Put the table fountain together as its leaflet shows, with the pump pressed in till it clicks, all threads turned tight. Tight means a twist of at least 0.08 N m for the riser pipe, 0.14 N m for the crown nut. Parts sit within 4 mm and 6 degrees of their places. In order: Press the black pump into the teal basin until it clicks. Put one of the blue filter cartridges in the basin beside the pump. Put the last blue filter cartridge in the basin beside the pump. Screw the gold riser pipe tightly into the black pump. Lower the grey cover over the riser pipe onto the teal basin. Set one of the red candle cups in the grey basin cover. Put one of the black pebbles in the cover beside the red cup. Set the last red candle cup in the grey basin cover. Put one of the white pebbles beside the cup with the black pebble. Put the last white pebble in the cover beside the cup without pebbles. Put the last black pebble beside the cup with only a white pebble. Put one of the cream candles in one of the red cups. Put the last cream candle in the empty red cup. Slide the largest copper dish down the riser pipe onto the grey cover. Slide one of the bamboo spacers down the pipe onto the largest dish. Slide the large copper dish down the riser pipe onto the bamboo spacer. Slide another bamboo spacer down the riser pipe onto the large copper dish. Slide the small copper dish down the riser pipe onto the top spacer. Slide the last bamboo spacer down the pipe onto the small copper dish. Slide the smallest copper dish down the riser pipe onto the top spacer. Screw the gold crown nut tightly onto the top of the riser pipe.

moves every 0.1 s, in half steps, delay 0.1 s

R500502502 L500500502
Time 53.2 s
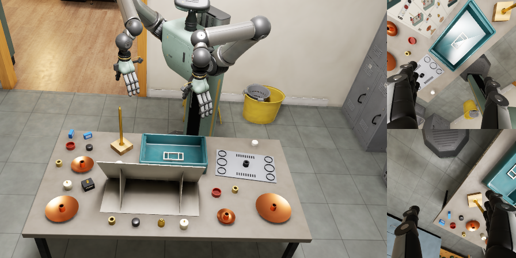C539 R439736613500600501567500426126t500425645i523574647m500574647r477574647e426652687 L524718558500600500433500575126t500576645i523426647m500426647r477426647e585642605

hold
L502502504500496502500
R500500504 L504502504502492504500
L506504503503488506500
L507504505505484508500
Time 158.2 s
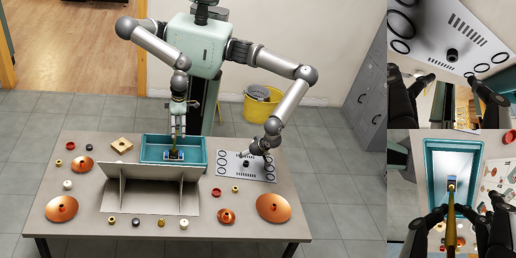C539 R505747557500600501518501402007t500487645i523578645m500511646r477578645e445652595 L597781553480586547409501459063t500541645i523400631m500460647r477398629e641679576

R501500502500494500500t500506498i500499500m500492497
R501500502498494501500t500499500i500501500m500500501
R499500503498486501500i500501500m500501500e504490503
R501500502500450500500
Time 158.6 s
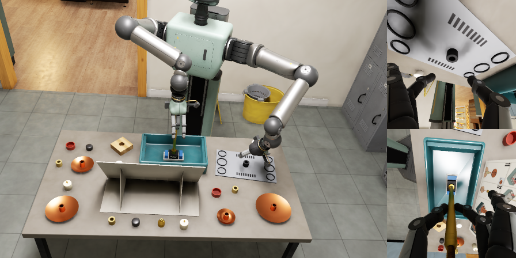C539 R505747557500600500522500402010t500485645i523579645m500513647r477578645e446651596 L597781553480586547409501459063t500541645i523400631m500460647r477398629e641679576

R501502502500412500500t500500499m500500499e511478508
R499502503500394500500t500498499m500502499
R497500504500392500500t500494499i500508496m500507500r500508496e512474512
R497500504500392500500t500493499i500514492m500507500r500514492
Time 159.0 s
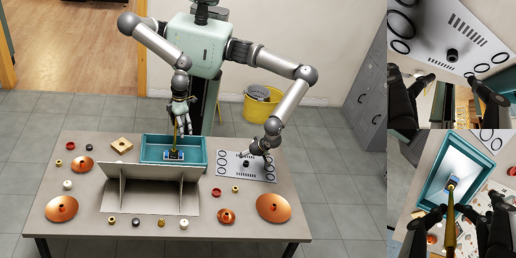C539 R505747557500600500582500443016t500482645i523580644m500515646r477580645e449646597 L597781553480586547409501459063t500541645i523400631m500460647r477398629e641679576

R497500504500392500500i500514492r500519488e515472513
R499502503500392500500t500498500i500512492r500513491
R499502503500392500500i500509493r500511492e518472514
R497502504500392500500r500507495
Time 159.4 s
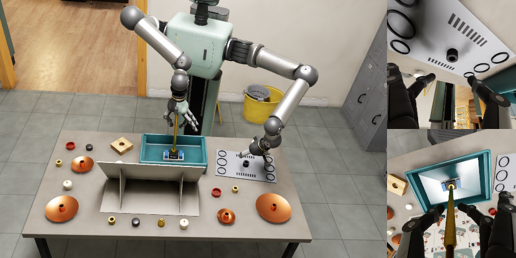C539 R505747557500600501599500510025t500477644i523596635m500520647r477596634e452640600 L597781553480586547409501459063t500541645i523400631m500460647r477398629e641679576

R497500504500392500500
R497500504500390500500i500504497e521474517
R497500504499392498500r500502498
R499500503499392498500
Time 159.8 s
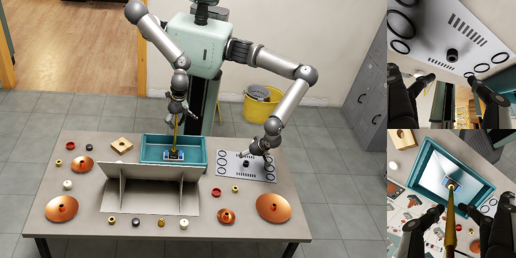C539 R505747558500600501561500579025t500477645i523597634m500520647r477601631e456635604 L597781553480586547409501459063t500541645i523400631m500460647r477398629e641679576

R498500501500400500500i500504496e525478515
R497502504500436500500i500504496
hold
hold
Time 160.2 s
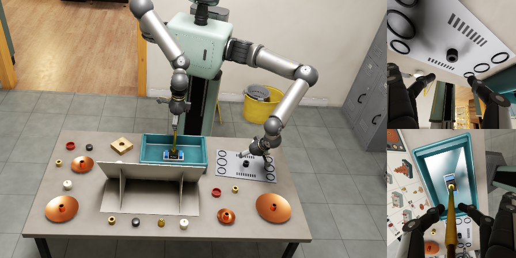C539 R505747558500600501507499600025t500477645i523598633m500520647r477601631e459632606 L597781553480586547409501459063t500541645i523400631m500460647r477398629e641679576

R498500501498500501500
hold
Rt500501500m500498500r500502498 L501506502t500498500i500498498m500502500
R499502503500502500500t500504500m500495500 L501526502t500495500m500505500
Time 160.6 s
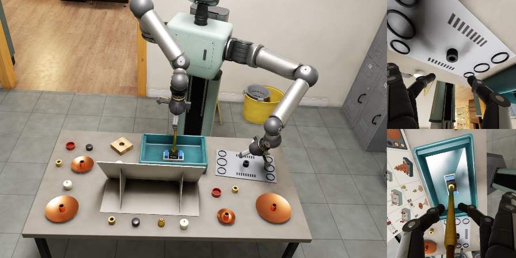C539 R505747558500600500507500600025t500477645i523598633m500520647r477601631e460632606 L597781553480586546409501459063t500541645i523400631m500460647r477398629e641679576

R499502503500506500500 L501546502t500491500m500509500e496530491
R499502503500506500500t500504500m500495500 L502552504t500489500m500511500
R499502503500506500500t500504500m500495500 L502548504t500488500m500512500
R499502503500506500500t500504500m500495500 L499536503497498499500t500488500m500512500e495522498
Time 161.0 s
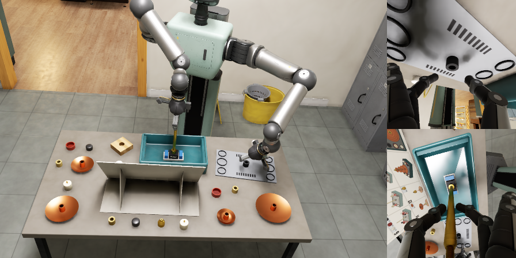C539 R505747558500600500510500599016t500481645i523598633m500515647r477600631e459632605 L598791553480586547409501459046t500533645i523400632m500470647r477398629e639685573

R499500503499506498500t500504500m500495500 L499530503t500488500m500512500e500524500
R499500503500506500500t500502501m500499500 L498520501t500497499m500504499
R499502503500512500500t500506498i500503497m500488495r500501499 L498512501t500490497i500499499m500514495r500503503
R499502503500544500500t500514494i500500499m500477488r500498501 L501508502t500484494i500502502m500523490r500506505
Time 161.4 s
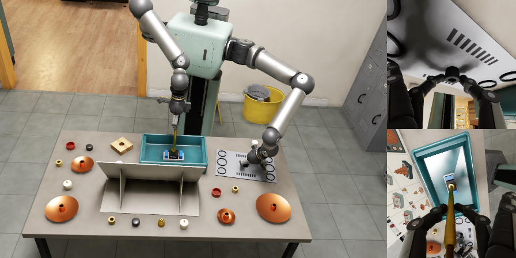C539 R505747558500600500515500599011t500484645i523598633m500513647r477600631e459633605 L598796553480586546409501458026t500523645i523400632m500480646r477398629e639688573

R499502503500578500500t500520490i500497503m500469482r500495504 Lt500479492i500505504m500530486r500506505
R500500500500594500500i500495504m500471483r500494505e481520487 Li500506505m500528487r500506505
R500500500499596498500t500520490i500495503m500470483r500495503 Li500506505m500528487r500506505
R500500500500598500500i500495503r500497502 Li500506504r500507505
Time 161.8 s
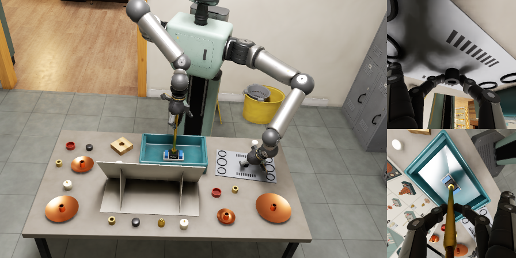C539 R505747558500600500566500575007t500485644i523594637m500510646r477593638e454637602 L598796553480586546409501458022t500522644i523406636m500482645r477404635e639688573

R498500501500598500500i500496502r500498502e486520489 Lr500507505
R499500503500598500500i500493504r500494503 L499502503500500500500
R499500503500598500500i500493504r500496502 Lr500505503
R498500501500596500500i500493504r500499500e486522489
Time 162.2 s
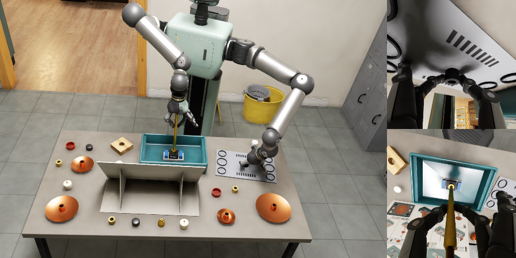C539 R505747557500600500599500511007t500485644i523587641m500510646r477587642e451642599 L598796553480586546409501458022t500522644i523414642m500482645r477411640e639688573

R499500503500596500500
R499500503500598500500i500496502 Lr500502501
R499500503500592500500e491520491
R499500503500558500500 Li500497498r500502501
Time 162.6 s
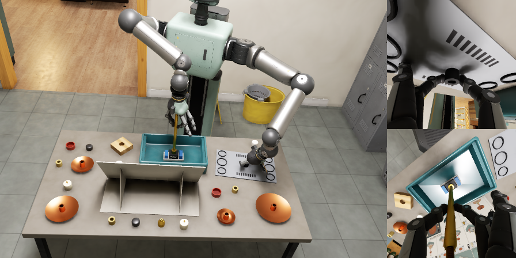C539 R505747557500600500582500443007t500485644i523581644m500510646r477583644e448647597 L598796553480586546409501458022t500521644i523415642m500482645r477415642e639688573

R499500503500520500500i500498501
R499500503500504500500 Lr500502501
hold
Li500495497r500493495
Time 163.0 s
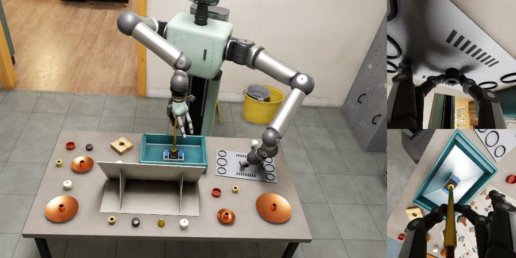C539 R505747557500600500571500430007t500485644i523579645m500510646r477583644e448648597 L598796553480586546409501458022t500521644i523415642m500482645r477417643e639688573

Li500491494r500488493
Li500490493r500488492
Li500490492r500489492
Li500492494r500492493
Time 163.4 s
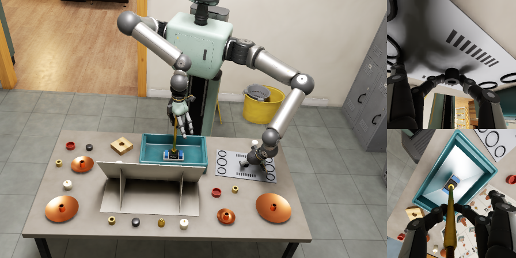C539 R505747557500600500571500430007t500485644i523579645m500510646r477583644e448647597 L598796553480586546409501458022t500521644i523405636m500482645r477405635e639688573

Lr500492493
hold
hold
hold
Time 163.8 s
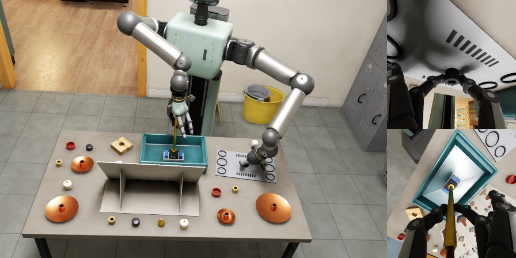C539 R505747557500600500571500430007t500485644i523579645m500510646r477583644e448647597 L598796553480586546409501458022t500521644i523402633m500482645r477397629e639688573

hold
R499500503500528500500
R499500503500550500500
R499500503500538500500
R499500503500516500500
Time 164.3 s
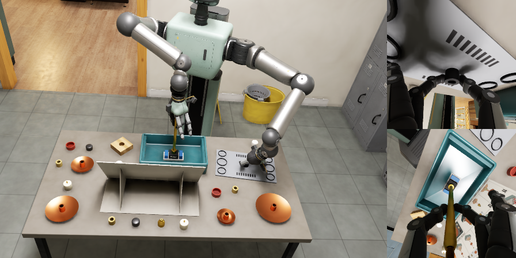C539 R505747557500600500555500416007t500485644i523579645m500510646r477583644e446650596 L598796553480586546409501458022t500521644i523402633m500482645r477397628e639688573

hold
hold
R499500503500528500500
R499500503500550500500e500508496
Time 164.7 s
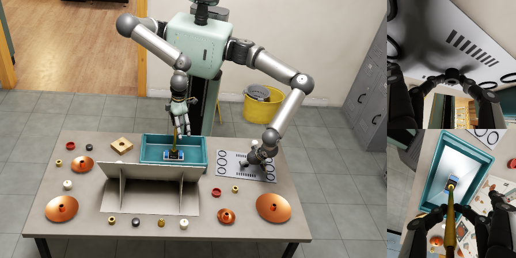C539 R505747557500600500550500414007t500485644i523579645m500510646r477583644e446650596 L598796553480586546409501458022t500521644i523402633m500482645r477397628e639688573

R499500503500538500500
hold
hold
hold
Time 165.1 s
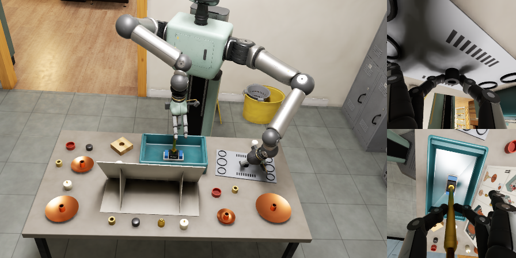C539 R505747557501600500530500405007t500486644i523579645m500510646r477583644e446651596 L598796553480586546409501458022t500521644i523402633m500482645r477397628e639688573

R496500502500504500500t500510496m500484493r500503498
R496498502500506500500t500500501m500499500r500501500
R496498502500506500500t500499500m500501500
R496502502501506502500
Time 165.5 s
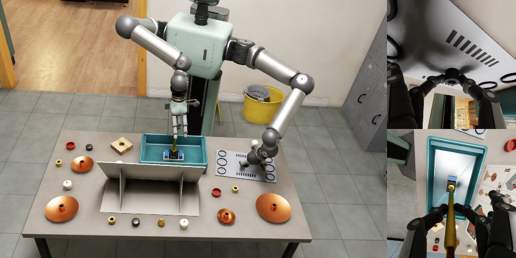C539 R505747557501600501527500404010t500484645i523579645m500512647r477583644e446651596 L598796553480586546409501458022t500521644i523402633m500482645r477397628e639688573

R497508504t500499499m500500499
R497514504i500502499m500500499
R497518504t500495500i500506497m500506500r500504497
R499518503t500491500i500514492m500511499r500511493
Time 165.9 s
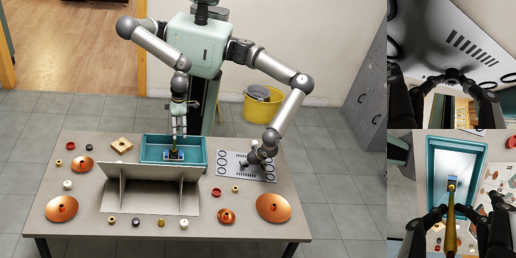C539 R505749557500600501525501403014t500482644i523580644m500514646r477584643e446652595 L598796553480586546409501458022t500521644i523402633m500482645r477397628e639688573

R499514503t500488501i500516490m500514500r500514490
R499514503t500487500i500515489m500513500r500513490
R499518503t500487500i500511492m500511500r500509493
R499520503t500487500i500507494m500510500r500506495
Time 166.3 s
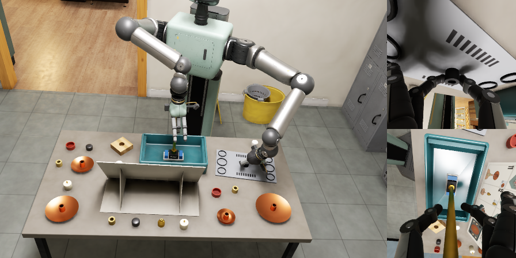C539 R505750557500600500525500403043t500469645i523598633m500529646r477599632e446653595 L598796553480587546409501458022t500521644i523402633m500482645r477397628e639688573

Rt500487500i500504497m500511500
Rt500488500i500502498m500511500r500501499 L500502500
R498512505t500492500r500501499
R498498505t500497500
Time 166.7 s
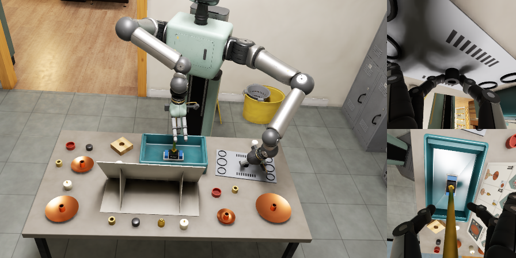C539 R505750557500600501525501403069t500456645i523600631m500542646r477601631e446653595 L598796553480586546409501458022t500521644i523402633m500482645r477397628e639688573

R499474503t500499500r500502498
R499448503
R501420502i500503498e503450525
R500404504e512430539
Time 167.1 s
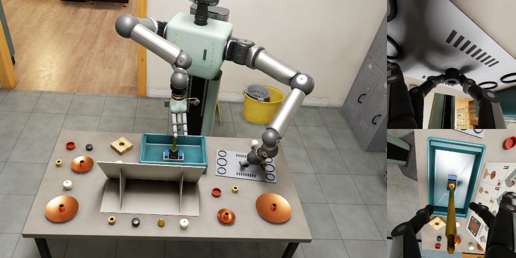C539 R505740557500600501525501403070t500456645i523599632m500543646r477601631e446647598 L598796553480586546409501458022t500521644i523402633m500482645r477397628e639688573

R499396503i500504496r500503497e519422544
R499404503i500502498e519438540
R501438502
hold
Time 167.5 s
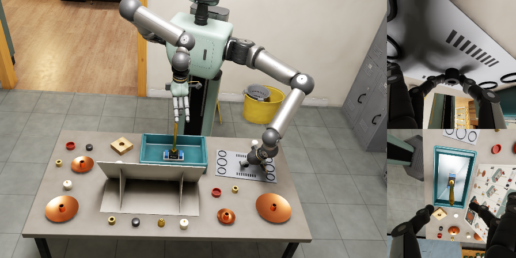C539 R505720557500600501525501403070t500456645i523602629m500543646r477601631e449635606 L598796553480586546409501458022t500522644i523402633m500482645r477397628e639688573

hold
hold
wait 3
R498504501
hold
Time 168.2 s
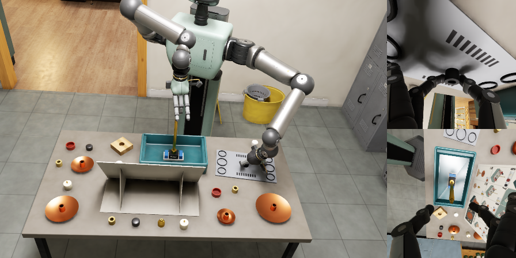C539 R505720557500600501525501403070t500456645i523602629m500543646r477601631e449635605 L598796553480586546409501458022t500521644i523402633m500482645r477397628e639688573

hold
hold
R481506493500486500500t500497500m500503500 L499484503
R461514483500468500500t500493500m500507500 L499464503
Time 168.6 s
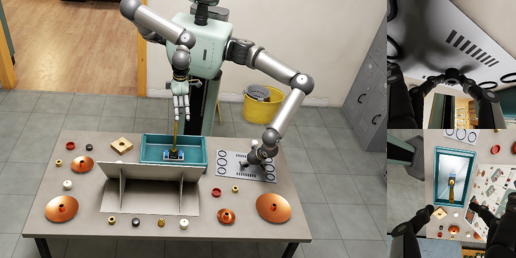C539 R502721556500600501532501405072t500454645i523602629m500544646r477601631e449635605 L598794553480586546409501458022t500521644i523402633m500482646r477397628e639688573

R439526473499442498500t500490500m500510500 L498436501
R426534469497424499500t500488500m500511500 L498416501
R428536470497422499500t500488500m500511500e481498507 L499406503
R440530475500428500500t500488500m500511500 L499406503500498500500e510466517
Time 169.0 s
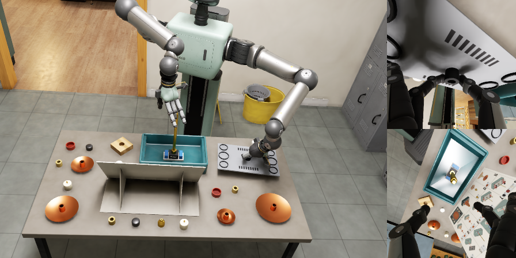C539 R490728550500600501571500430094t500444645i523602629m500556647r477601631e443635607 L598779553480587546409501458022t500521644i523402633m500482646r477397628e644683578

R446528479498430501500 L496404502e504446514
R443530483498426501500 L489398501502498499500e492430506
R440530486498422501500 L479392499502498499500e482416504
R436532490499416498500e471512500 L461390492502498499500e471416498
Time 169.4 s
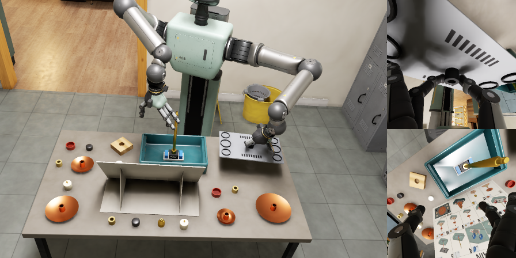C539 R478734545500600501597500478109t500436645i523602629m500563647r477601631e441635608 L596757552479587545410501456022t500521644i523402633m500482646r477397628e644669581

R434534496499410498500e454528497 L442392485500498500500e460422490
R429536500498408501500e444536498 L420402480500498500500e446432479
R431536508498410501500e444538502 L406418478502496499500e435432475
R433536516500410500500e442536508 L398430475e427440472
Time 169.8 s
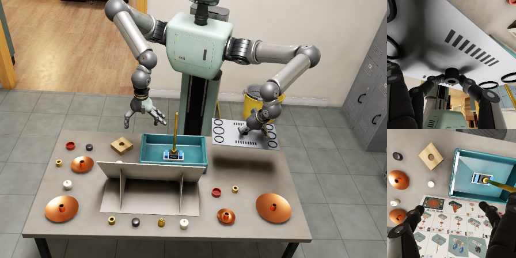C539 R463741545501600500590499544110t500435645i523602629m500563647r477601631e430642608 L580737548478587545411501454022t500521644i523402633m500482646r477397628e633653578

R431536522500408500500e442534514 L392436478500496500500e428456470
R430536526498408501500e440534519 L387440485e434468472
R430538529498410501500e440536522 L388440493501496502500e436470477
R426544530498412501500e439540524 L386438503499496503500e434462487
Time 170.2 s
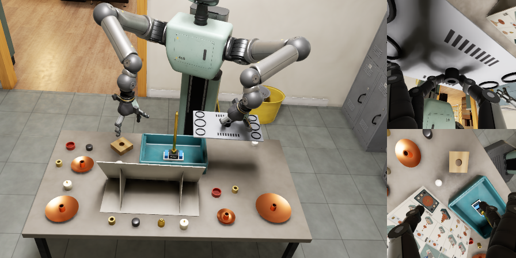C539 R448749549501600500543499590110t500435645i523602629m500563647r477601631e417649612 L556723543477587545412502452022t500521644i523402633m500482646r477397628e618645572

R428548530500420500500e446542526 L386440512498496501500e438466491
R453546522500440500500e464540513 L390440521500496500500e445478491
R477542513499460503500e483530501 L394440528501496502500e449484491
R494526505499480503500 L394444537e449488491
